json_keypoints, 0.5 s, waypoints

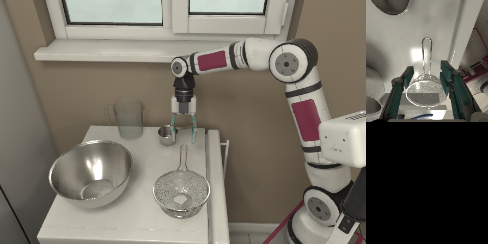R 812 107 134, -22 22 -95, -71 -71 1, 56. Camera 235 644 791, 59 -54 -60, -68 -73 0
{"arm": {"points": [838.7, 81.4, 248.1, 838.9, 134.3, 133.8, 785.0, 80.5, 134.2]}}

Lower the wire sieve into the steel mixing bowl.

{"arm": {"points": [831.4, 87.8, 200.4, 826.9, 136.0, 86.2, 782.4, 91.6, 86.5]}}
